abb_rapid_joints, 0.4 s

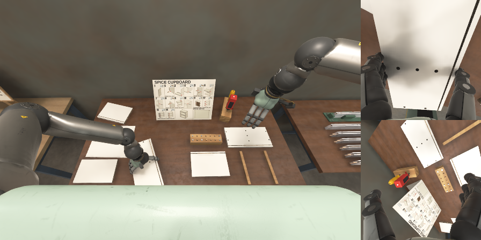R joints 109 64 -112 119 -77 -9 -10, 504 -347 364, 25 -8 -97, -86 43 -26, 126, tips 0 -92 134, 23 90 136, 0 90 136, -23 90 136. L joints 68 40 -125 109 -47 -30 -97, 325 215 50, -1 1 -100, 36 -93 -2, 126, tips 0 82 141, 23 -80 143, 0 -80 143, -23 -80 142. Torso joints 922. Base. Head 0 57. Camera 125 0 855, 54 0 -84, 0 -100 0
T_ROB_R: MoveAbsJ [109.2,64.1,-112.0,119.4,-77.0,-9.4,-9.8], vmax, fine, tool0;
T_ROB_R: g_MoveTo 126.1;
T_ROB_R: Set_thumb [0.0,-92.1,134.3];
T_ROB_R: Set_index [23.0,90.1,136.1];
T_ROB_R: Set_middle [0.0,90.4,135.9];
T_ROB_R: Set_ring [-23.0,90.1,136.1];
T_ROB_L: MoveAbsJ [68.2,40.3,-125.1,108.7,-46.9,-30.2,-96.8], vmax, fine, tool0;
T_ROB_L: g_MoveTo 126.1;
T_ROB_L: Set_thumb [0.0,82.3,141.2];
T_ROB_L: Set_index [23.0,-80.2,142.9];
T_ROB_L: Set_middle [0.0,-80.3,142.7];
T_ROB_L: Set_ring [-23.0,-80.4,142.5];
Set_torso [921.9];
Set_base [0.0,0.0,0.0];
Set_head [0.0,57.3];

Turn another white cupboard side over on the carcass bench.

T_ROB_R: MoveAbsJ [109.3,64.1,-112.0,119.5,-77.0,-9.4,-9.8], vmax, fine, tool0;
T_ROB_R: Set_thumb [0.0,-92.6,133.5];
T_ROB_R: Set_index [23.0,90.7,136.0];
T_ROB_R: Set_middle [0.0,89.9,136.2];
T_ROB_R: Set_ring [-23.0,90.6,135.5];
T_ROB_L: MoveAbsJ [69.9,38.1,-125.3,104.6,-46.6,-26.9,-127.3], vmax, fine, tool0;
T_ROB_L: Set_thumb [0.0,32.7,150.6];
T_ROB_L: Set_index [23.0,-51.4,151.2];
T_ROB_L: Set_middle [0.0,-52.0,150.5];
T_ROB_L: Set_ring [-23.0,-55.0,150.2];
Set_base [0.0,0.2,0.0];
